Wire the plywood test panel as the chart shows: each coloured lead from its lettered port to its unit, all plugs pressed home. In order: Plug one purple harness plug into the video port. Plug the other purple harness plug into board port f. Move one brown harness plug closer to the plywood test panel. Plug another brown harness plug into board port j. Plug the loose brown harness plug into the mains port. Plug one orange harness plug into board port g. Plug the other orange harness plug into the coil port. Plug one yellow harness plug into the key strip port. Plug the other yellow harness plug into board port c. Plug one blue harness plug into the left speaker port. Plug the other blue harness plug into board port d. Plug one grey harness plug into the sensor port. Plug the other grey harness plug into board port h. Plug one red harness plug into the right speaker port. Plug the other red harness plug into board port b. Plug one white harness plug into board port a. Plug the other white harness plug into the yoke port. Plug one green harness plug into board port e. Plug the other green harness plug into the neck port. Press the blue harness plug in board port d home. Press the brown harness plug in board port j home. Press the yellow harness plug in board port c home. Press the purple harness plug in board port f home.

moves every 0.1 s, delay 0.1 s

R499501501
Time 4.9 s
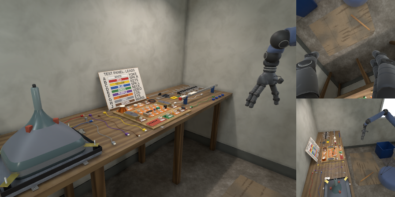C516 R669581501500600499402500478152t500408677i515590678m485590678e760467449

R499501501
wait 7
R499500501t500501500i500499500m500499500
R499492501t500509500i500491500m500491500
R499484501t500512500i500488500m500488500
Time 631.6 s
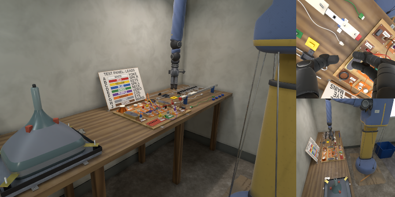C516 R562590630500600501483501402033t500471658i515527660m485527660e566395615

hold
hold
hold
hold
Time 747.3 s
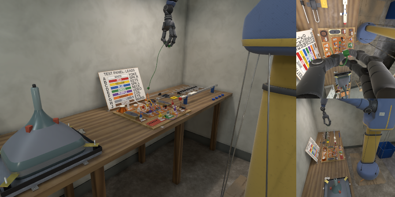C516 R543501616501595470567477429001t500485676i515518678m485500674e504375549

R502500500
R504500498t500515493i500479491m500494497e504498504
R508501493499498500500t500522489i500473487m500489494e508491505
R515501486498496501500t500522489m500489494e512484506
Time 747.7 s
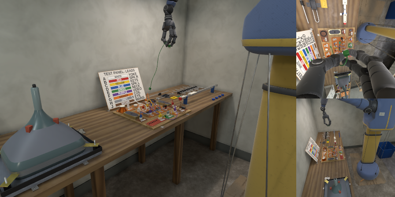C516 R544501615501595469567477430000t500486676i515518678m485498673e505373549

R525501478497495502500i500472487e516479507
R533501471496493502500e520477509
R536502467494492503500e514486508
R538502465494491503500
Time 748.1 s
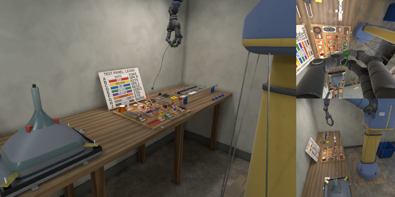C516 R556501604500593464575476438000t500486676i515518678m485497673e511364551

R541503462494490503500
R543503460493490503500
R544503458492490504500
R546503458492489504500e499521513
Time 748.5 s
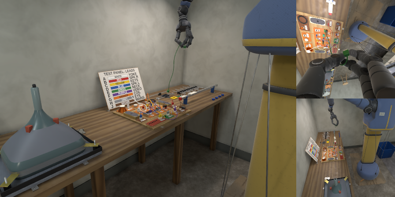C516 R570502590501590457582475449000t500486676i515518678m485497673e511366552

R547503457492489505500e498524514
R546503458492490505500
R542507460493491505500t500525487i500476491
R537514464494490505500
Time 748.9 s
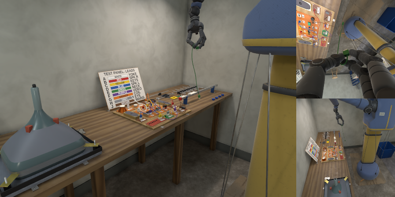C516 R590504570501585448591478466000t500487676i515518678m485497673e511377560

R528525470496490505500
R520536475498491505500
R512547481500491505500
R506555485502491505500
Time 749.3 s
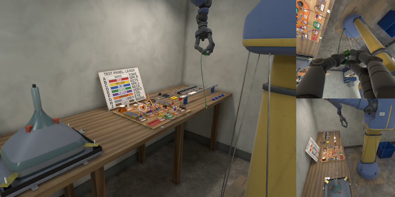C516 R599517560501583445597485479000t500488675i515520679m485497673e514389568

R502558487503491505500
R501558488504491505500e503527512
R500556488505490504500
R498555489505489504500
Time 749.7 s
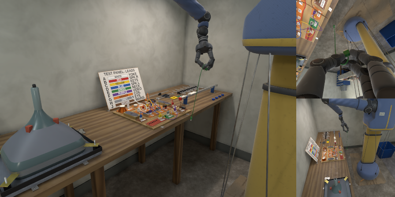C516 R600542555502585448599493492000t500488675i515520679m485497673e516401574

R490553490506487503500
R483550492508485501500
R474544495510482499500
R468539500510481498500
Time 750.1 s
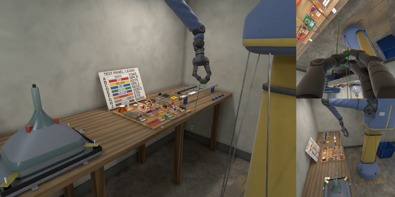C516 R593563552509590457599495512000t500488675i515520679m485497673e517403575

R462531510510484497500
R459526518508487496500
R457519527507490496500
R456515533506493497500
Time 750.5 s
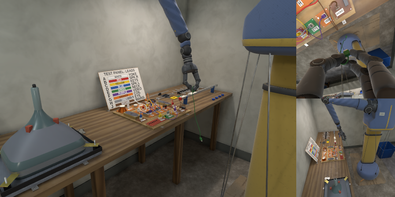C516 R577575559521593469595489530000t500488675i515520679m485497673e514396571

R455513536506495497500
R455513536505495497500
R456513536505496497500
R457514535504496498500
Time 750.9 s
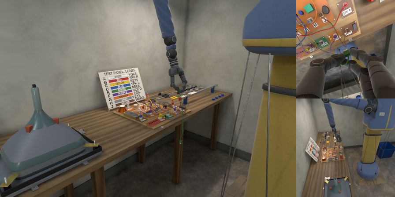C516 R558581575527593476592483536000t500488675i515520679m485497673e513394569

R459516533503497498500
R460517531503498499500
R461519529
R462520527501499500500
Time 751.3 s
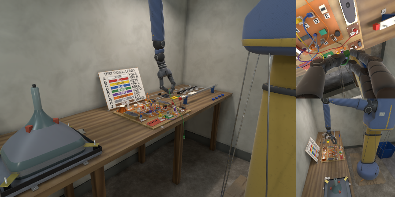C516 R543586587530593480590480538000t500488675i515520679m485497673e514397570

R464521526
R464521526
R468519523
R473516519
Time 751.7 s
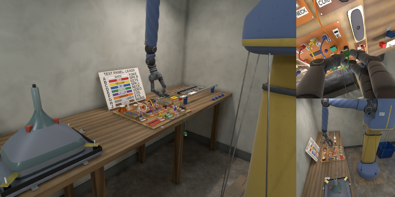C516 R526596599530593480590479539000t500488675i515520679m485497673e516409575

R481511514
R489507509
R495503504
R498501501501500501500
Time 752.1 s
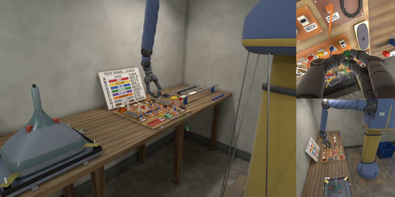C516 R520599604530593480590479539000t500488675i515520679m485497673e517414577

R501501499
hold
hold
hold
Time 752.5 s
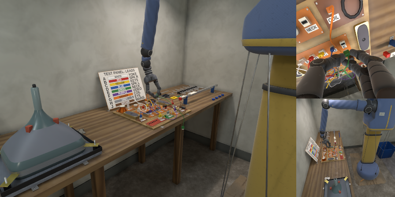C516 R520600604530594481590479538000t500488675i515520679m485497673e517414577

hold
hold
hold
hold
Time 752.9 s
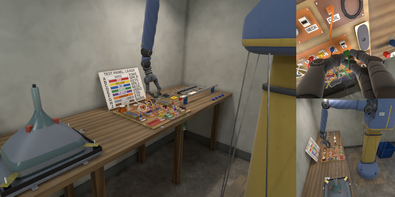C516 R520600604530594481590479538000t500488675i515520679m485497673e517414577

hold
hold
hold
hold
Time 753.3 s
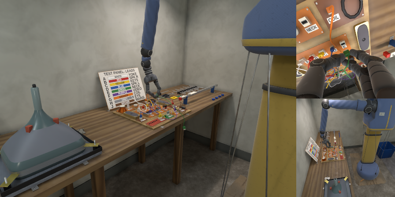C516 R520600604530594481590479538000t500488675i515520679m485497673e517414577

R499506500501500499500
R497513501502500498500
R496520501502500497500
R496521501502500497500
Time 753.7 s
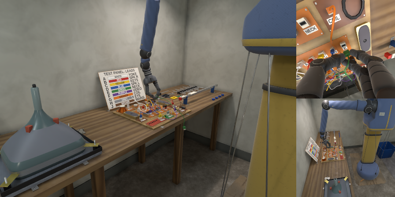C516 R519604604532593482589476538000t500488675i515520679m485497673e519419578

R500517499502500498500
R502510499
R501504499
R501501499
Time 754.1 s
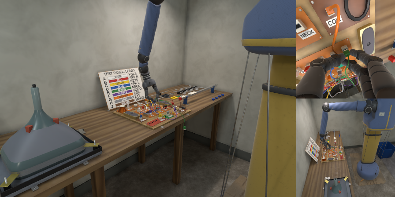C516 R519610604534593484589474537000t500488675i515520679m485497673e520424580

hold
hold
hold
hold
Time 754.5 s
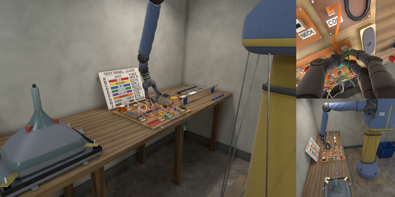C516 R518610604534593484589474538000t500488675i515520679m485497673e520424580

R501500500
hold
hold
R501500500
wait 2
R502501499
R503502499
R503503499
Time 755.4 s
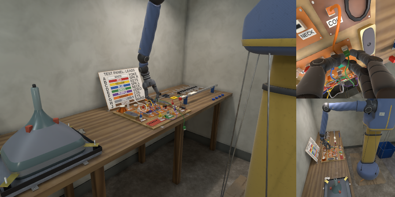C516 R519610604534593484589474538000t500488675i515520679m485497673e520425580

R502503499
R501503499
R501503499
R501500500
